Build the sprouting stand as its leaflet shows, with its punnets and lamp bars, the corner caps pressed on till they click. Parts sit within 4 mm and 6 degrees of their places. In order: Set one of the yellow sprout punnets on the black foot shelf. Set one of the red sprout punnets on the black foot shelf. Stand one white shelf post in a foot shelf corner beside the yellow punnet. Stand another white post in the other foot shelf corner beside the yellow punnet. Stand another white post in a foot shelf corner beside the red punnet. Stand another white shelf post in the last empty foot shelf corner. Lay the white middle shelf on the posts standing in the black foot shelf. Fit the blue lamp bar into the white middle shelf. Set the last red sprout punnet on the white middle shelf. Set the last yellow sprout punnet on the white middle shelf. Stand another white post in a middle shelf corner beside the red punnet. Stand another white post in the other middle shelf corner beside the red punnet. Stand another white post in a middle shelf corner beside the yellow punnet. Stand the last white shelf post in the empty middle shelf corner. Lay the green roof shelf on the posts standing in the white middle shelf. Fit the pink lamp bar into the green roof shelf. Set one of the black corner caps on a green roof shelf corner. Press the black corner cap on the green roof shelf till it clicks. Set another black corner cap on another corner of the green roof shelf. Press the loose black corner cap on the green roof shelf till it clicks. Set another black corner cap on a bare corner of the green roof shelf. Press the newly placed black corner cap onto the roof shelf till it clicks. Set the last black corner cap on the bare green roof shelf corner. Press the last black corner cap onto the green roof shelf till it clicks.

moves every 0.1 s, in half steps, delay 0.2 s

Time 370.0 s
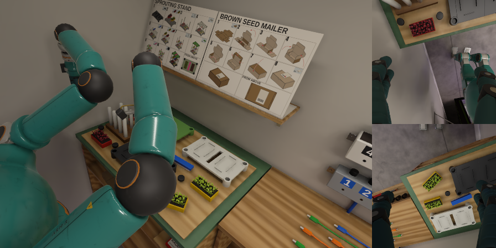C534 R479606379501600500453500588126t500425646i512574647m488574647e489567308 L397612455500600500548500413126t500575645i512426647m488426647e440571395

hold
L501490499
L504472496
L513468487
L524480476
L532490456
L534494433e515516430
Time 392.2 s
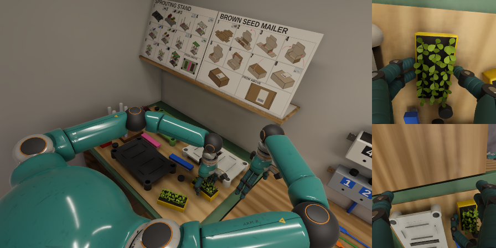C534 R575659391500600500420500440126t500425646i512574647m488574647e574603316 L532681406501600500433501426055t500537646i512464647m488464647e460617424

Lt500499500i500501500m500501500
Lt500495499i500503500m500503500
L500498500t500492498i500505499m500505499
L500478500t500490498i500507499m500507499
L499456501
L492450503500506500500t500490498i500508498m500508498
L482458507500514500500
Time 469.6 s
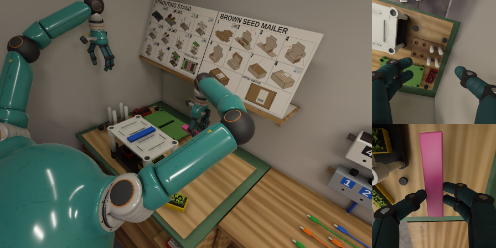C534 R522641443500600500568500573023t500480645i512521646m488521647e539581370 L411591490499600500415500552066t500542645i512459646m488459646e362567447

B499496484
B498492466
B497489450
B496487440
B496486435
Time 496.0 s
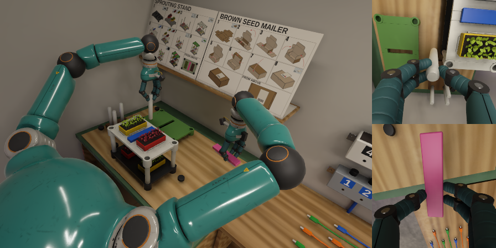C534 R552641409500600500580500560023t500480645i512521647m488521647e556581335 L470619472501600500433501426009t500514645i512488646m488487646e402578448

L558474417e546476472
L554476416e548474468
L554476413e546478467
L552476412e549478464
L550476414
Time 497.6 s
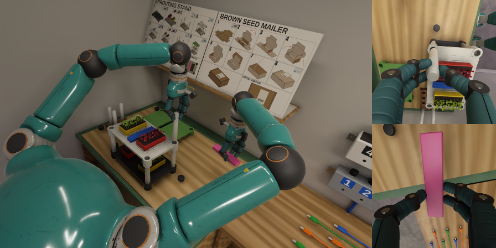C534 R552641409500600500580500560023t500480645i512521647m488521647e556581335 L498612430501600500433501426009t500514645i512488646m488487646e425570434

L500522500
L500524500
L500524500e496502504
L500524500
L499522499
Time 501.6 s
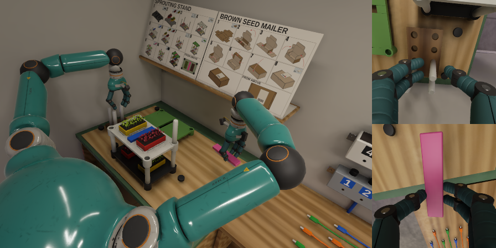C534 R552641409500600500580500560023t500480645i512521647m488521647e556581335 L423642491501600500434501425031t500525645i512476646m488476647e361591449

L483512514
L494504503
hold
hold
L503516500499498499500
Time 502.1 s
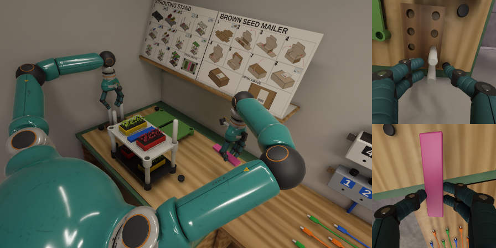C534 R552641409500600500580500560023t500480645i512520646m488521647e556581335 L416646496501600501434501425031t500525645i512476646m488476647e359593449

L503532500
L500540500
L500540500t500496500i500503500m500504500
L500538500t500495500i500504500m500505500
L500532500m500505500
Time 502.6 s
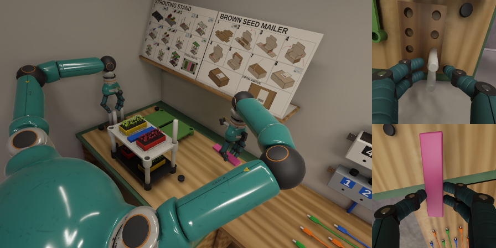C534 R552641409500600500580500560023t500480645i512520646m488521647e556581335 L416654496501600500434501425030t500524645i512477646m488476647e358595450

L500518500t500495500i500504500m500505500
Lt500495500i500504500m500505500
Lt500495500i500504500m500505500
Lt500495500i500504500m500505500
Lt500495500i500504500m500505500
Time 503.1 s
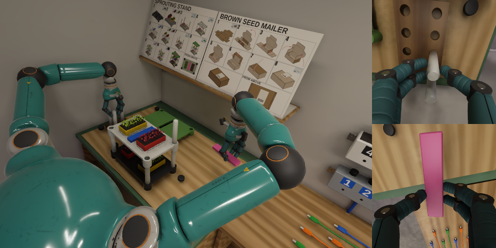C534 R552641409500600500580500560023t500480645i512520646m488521647e556581335 L416658496501600500434501425016t500517645i512483646m488484647e358597450

Lt500501500i500504501m500501500
Li500504500
L500496500t500495498i500502499m500505498
L500474500t500487495i500505497m500509496e506484497
L500446500t500484494i500506497m500511496
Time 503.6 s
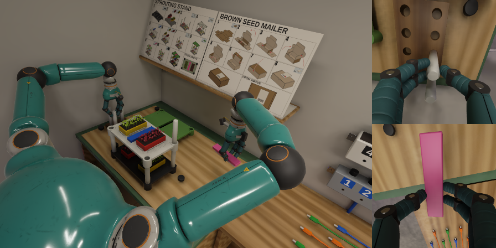C534 R552641409500600500580500560023t500480645i512520646m488521647e556581335 L416658496501600500434501425013t500517646i512487647m488486647e358597450

L501416496t500487495i500507497
L503396494499500501500
L508388486i500508497
L514392477t500488495m500512496
L521396467t500487494i500509496m500512495e523462491
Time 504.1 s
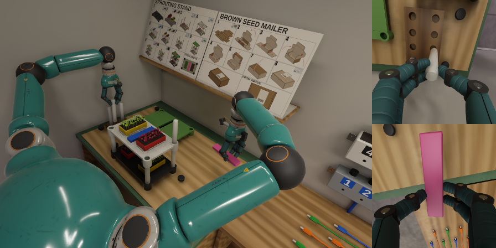C534 R552641409500600500580500560023t500480645i512520646m488521647e556581335 L417635495501600499434500425010t500513645i512486646m488486647e361590448

L528402454501500501500t500486494i500510496m500513495
L535412442
L541424432t500489495i500507497m500511496
L546436422
L550450414
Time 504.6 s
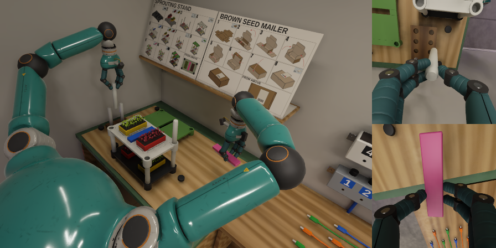C534 R552641409500600499580500560023t500480645i512520646m488521647e556581335 L426610481501600500434501425010t500513645i512486646m488486647e367581446

L554464410e525468488
L555474409e527468487
L555480406t500488495i500508497e531470488
L558486403t500487494i500509497m500512495e537472488
L558488403e541472487
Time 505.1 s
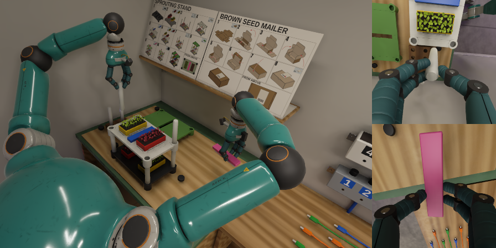C534 R552641409500600499580500560023t500480645i512520646m488521647e556581335 L441600457501600500434500425010t500513645i512486646m488486647e374572443

L557490404t500486494m500513495e545472485
L557488404i500510496e549468481
L557488404t500485493i500511496m500514494e555470481
L557490404e565482485
L558492406
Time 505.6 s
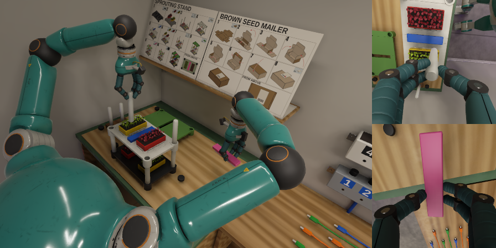C534 R552641409500600500580500560023t500480645i512520646m488521647e556581335 L457597431501600500434500425009t500513645i512486646m488486647e387564439

L558502409t500484493e570490482
L552514412501502499500t500489495i500507497m500511496e569496486
L540546430e551506496
L529568453499500499500e531512502
L515570476t500488495i500508497e516516510
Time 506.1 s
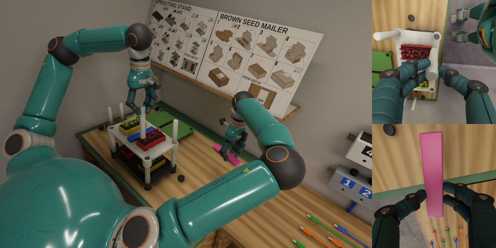C534 R552641409500600500580500560023t500480645i512520646m488521647e556581335 L471600408501600500433501425010t500513645i512486646m488486647e405562435

L504556490t500486494i500509496m500513495
L500530497t500485493i500510496m500514494
hold
hold
L500500500t500489496i500507498m500511496
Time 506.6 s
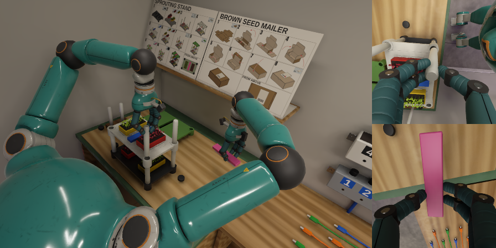C534 R552641409500600500580500560023t500480645i512520646m488521647e556581335 L473612404501600499434501425009t500513645i512487646m488487646e407565437

hold
L500502500
L500508497504500499500
L500514497507500498500e509510506
L500520497e511518511
L500524500e509518514
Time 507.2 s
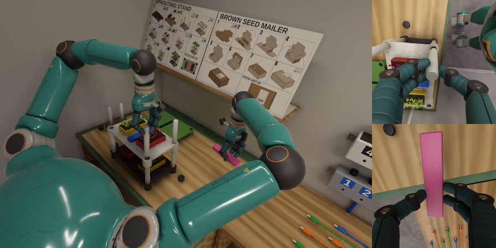C534 R552641409500600500580500560023t500480645i512520646m488521647e556581335 L474613404502600501434502425010t500513645i512486646m488486647e408566438

L500524500e504512510
L500524500e502510507
L500524500e502510507
L500518500e500506506
Le500502503
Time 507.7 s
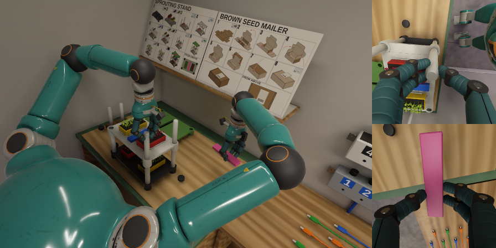C534 R552641409500600499580500560023t500480645i512520646m488521647e556581335 L474619404502600503434503425010t500513645i512486646m488486647e409570440

L500504500t500488495i500508497
Lt500486494i500510496m500513495
Lt500485493i500511495m500514494
Lt500492497i500505498m500507498
L500502500t500501500i500500501m500500501
L500500500t500502500i500498500m500498500
Lt500503500i500497500m500497500
L500500500t500503500i500496500m500496499
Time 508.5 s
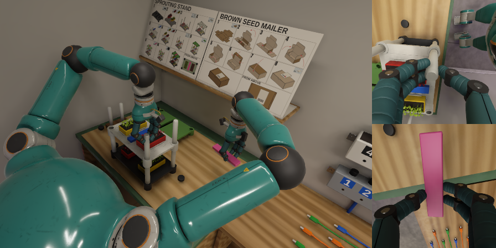C534 R552641409500600500580500560023t500480645i512520646m488521647e556581335 L474621404502600503434503425012t500515645i512485646m488485647e410570440

Lt500509500i500491500m500492499
L500484500m500492499
L500462500i500495500m500494500
L496458507
L492472520
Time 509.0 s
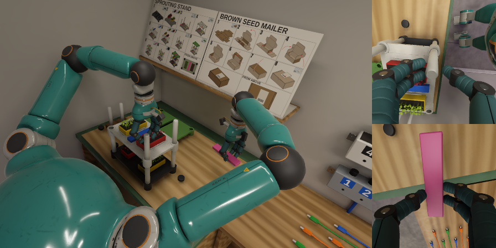C534 R552641409500600500580500560023t500480645i512520646m488521647e556581335 L474617404502600503434503425029t500524645i512477646m488477646e409569440

L482492544
L469512573e448520528
L457524590499500501500e434530533
L453528597e431536534
L455528598e433538529
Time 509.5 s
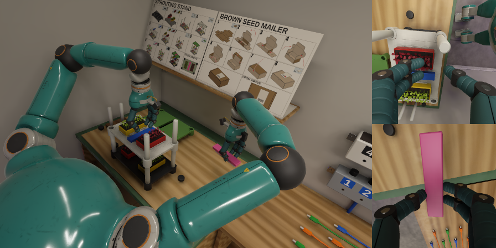C534 R552641409500600500580500560023t500480645i512520646m488521647e556581335 L467616418502600502434503425031t500524645i512477646m488476646e399572444

L458526598500500500500e435536524
L456528600e439536519
L455528598e444536515
L456530597e449530509
L456528600500500500500
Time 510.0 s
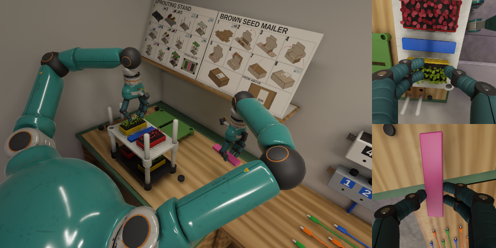C534 R552641409500600500580500560023t500480645i512520646m488521647e556581335 L454624445502600501434502425031t500524645i512477646m488476646e382582451

L456526600
L455530598499498501500
L456530600
L458528598
L458528598e484516502
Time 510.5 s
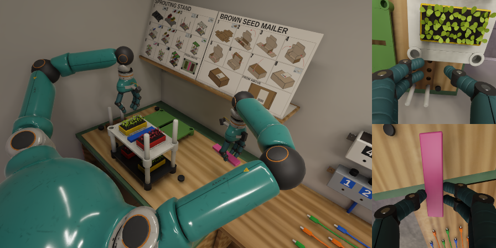C534 R552641409500600500580500560023t500480645i512520646m488521647e556581335 L441632472501600500434501424031t500524645i512477646m488476646e371590452

L456528597500500500500e493510502
L456528600
L458528598
L458530598
L459528597
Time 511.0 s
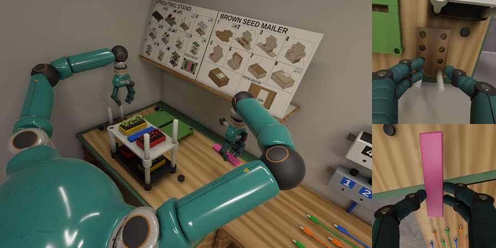C534 R552641409500600500580500560023t500480645i512520646m488521647e556581335 L429639498501600500434501424031t500524645i512477646m488476646e371595454

L466526581500500500500
L474524558
L486516531
L496506513
hold
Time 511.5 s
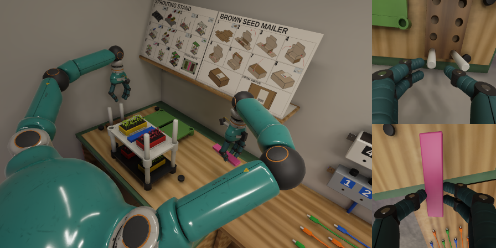C534 R552641409500600500580500560023t500480645i512520646m488521647e556581335 L420646517501600499435500424031t500524645i512477646m488476646e378600457

hold
L500516497
L499532499
L499540499
L500538500t500496500i500503500m500504500
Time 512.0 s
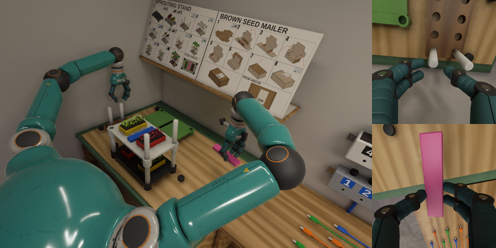C534 R552641409500600500580500560023t500480645i512520646m488521647e556581335 L420649517501600500435500424031t500524645i512477646m488476646e377601457

L500536500t500495500i500504500e493504499
L500530500m500505500e493506499
L501518499t500495500i500504500m500505500e496504499
Lt500495500i500504500m500504500e499500499
Lm500504500
